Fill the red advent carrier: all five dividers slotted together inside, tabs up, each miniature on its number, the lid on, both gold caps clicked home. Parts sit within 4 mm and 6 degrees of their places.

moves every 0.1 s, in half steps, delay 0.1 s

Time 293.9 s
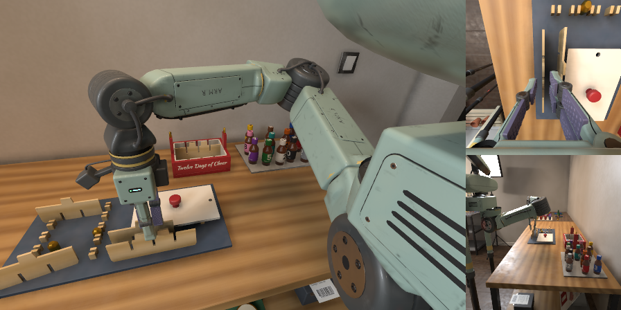C530 R462583322500600500473500596022e538524371

R500532500
R503530499
R500520500
hold
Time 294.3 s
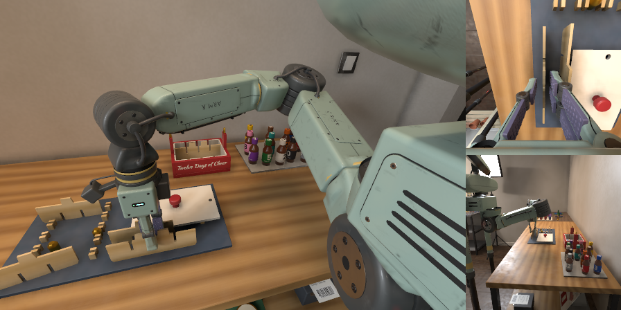C530 R463589322500600500473500596022e538527372

hold
hold
R502498501498500499478
hold
R500500500500500500500
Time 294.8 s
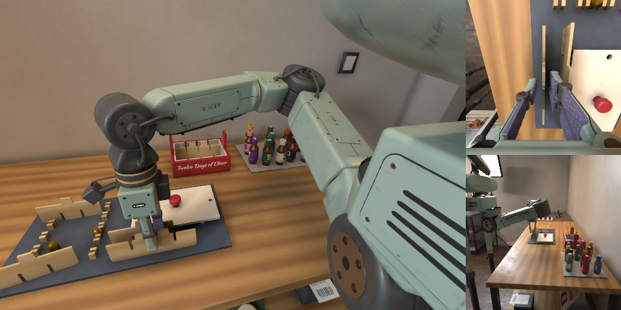C530 R463589322500600499473501596021e538528372

hold
hold
hold
hold
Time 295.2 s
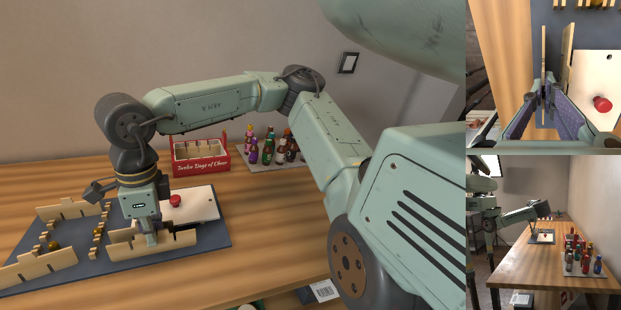C530 R462589322500600500473500596004e538528372

hold
R502482501
R501448503
R502422516
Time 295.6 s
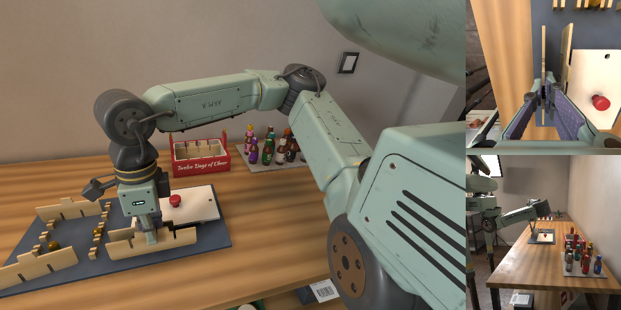C530 R463587322500600500473500596003e538527372

R503412531
R506418555
R510436577
R512458593
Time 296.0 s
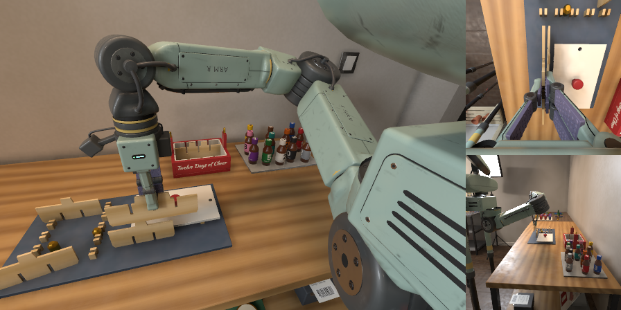C530 R463571328500600500473500596003e543521371

R513480598
R514490604
R514494604
R514496604
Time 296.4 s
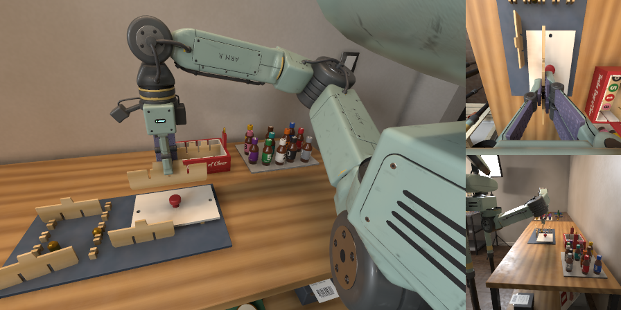C530 R466565352500600499473501596003e552523371

R515496602
R514496604
R513496606
R512496603e506498499
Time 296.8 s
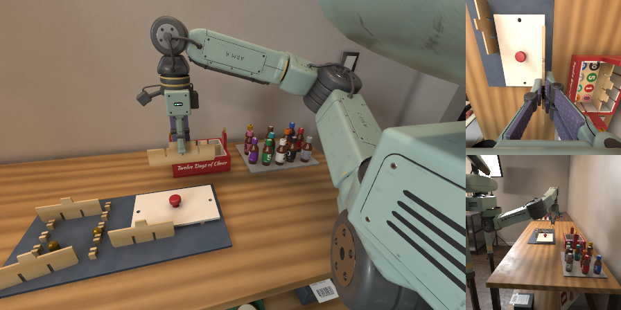C530 R470564374500600499473501596003e556526372

R514496604e504484493
R514494604e496486495
R513494606
R511496594
